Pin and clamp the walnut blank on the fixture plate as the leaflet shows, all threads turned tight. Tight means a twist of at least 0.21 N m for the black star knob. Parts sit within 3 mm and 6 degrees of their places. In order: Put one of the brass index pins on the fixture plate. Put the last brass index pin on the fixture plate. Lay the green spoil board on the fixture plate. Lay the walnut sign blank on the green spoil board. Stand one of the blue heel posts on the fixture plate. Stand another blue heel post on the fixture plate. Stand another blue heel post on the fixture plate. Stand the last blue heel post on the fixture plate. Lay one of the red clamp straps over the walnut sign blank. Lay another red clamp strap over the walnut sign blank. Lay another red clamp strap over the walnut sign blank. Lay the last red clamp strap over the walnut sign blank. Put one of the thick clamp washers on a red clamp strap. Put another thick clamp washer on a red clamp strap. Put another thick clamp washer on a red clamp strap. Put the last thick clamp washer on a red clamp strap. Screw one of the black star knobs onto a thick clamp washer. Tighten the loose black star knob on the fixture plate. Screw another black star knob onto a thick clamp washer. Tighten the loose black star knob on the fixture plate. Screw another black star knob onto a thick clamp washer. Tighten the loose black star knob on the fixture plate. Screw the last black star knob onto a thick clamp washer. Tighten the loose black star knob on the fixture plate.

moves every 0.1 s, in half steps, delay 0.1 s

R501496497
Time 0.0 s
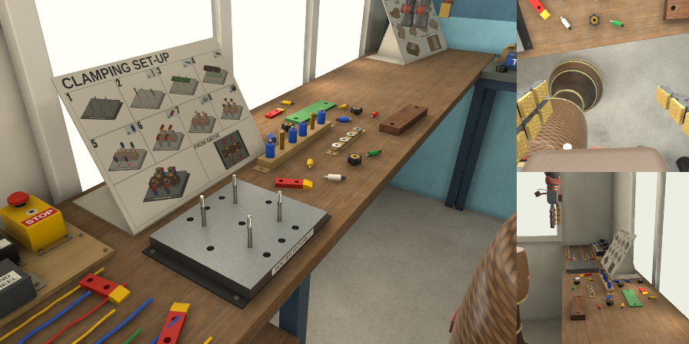C529 R579533451500600499567501574132e602423357

B503498500
B509492500
B518484500
B527478500
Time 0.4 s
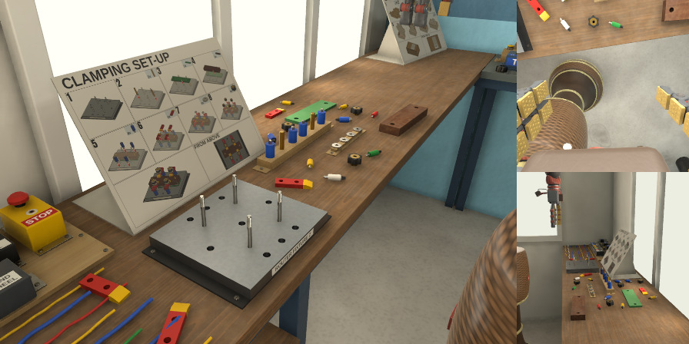C529 R579532455500600500567500574132e601423362

B534473500
B537469500
B538468500
B537470500
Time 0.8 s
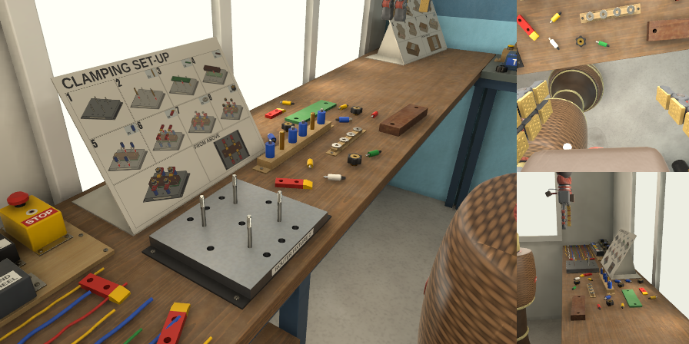C529 R575533476500600499567501575132e598423382

B533473500
B526478500
B517486500
B508494500
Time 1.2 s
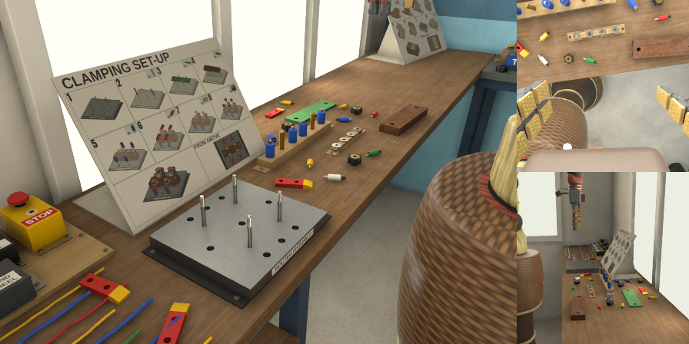C529 R574533490500600499567501574132e596423394

hold
hold
hold
hold
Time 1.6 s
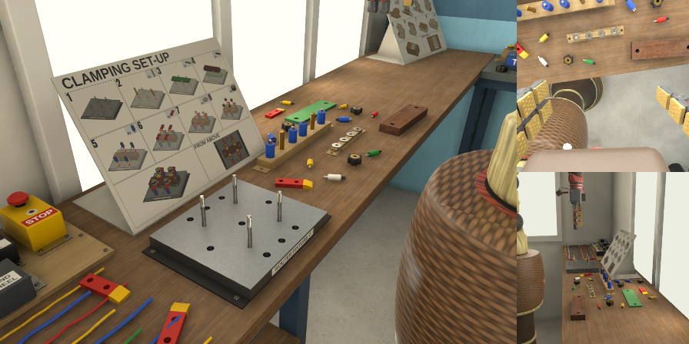C529 R574532490500600499567501575132e596423395

R497494503
R494486501500500500460
R478480504500498500460
R458480513500498500460
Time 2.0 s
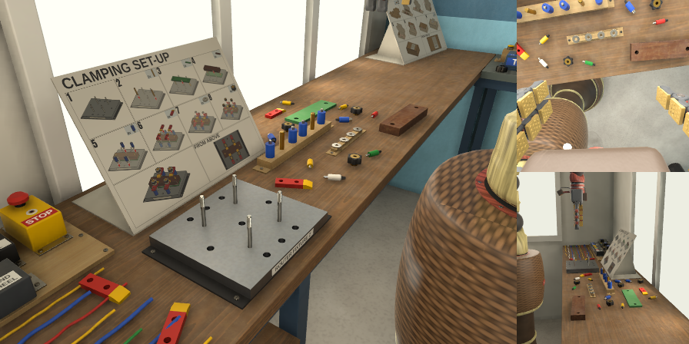C529 R571531491500600499566501575132e595423397

R431486527502496499500
R410496539501494502500
R400512542501492502500
R402528541501492502460
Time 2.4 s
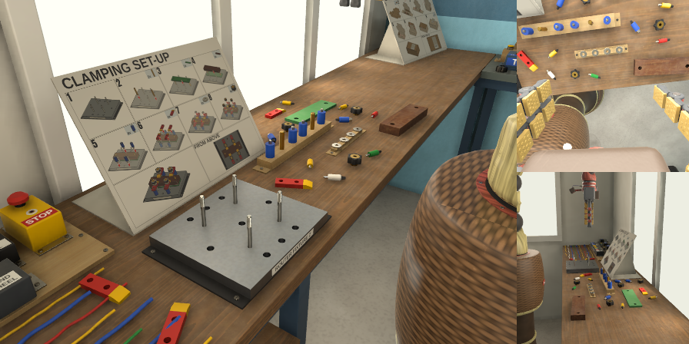C529 R554531499501600499563501577119e589426406

R418558533503492501460
R437586525503494501460
R458606515502496504460
R472612511502498504460
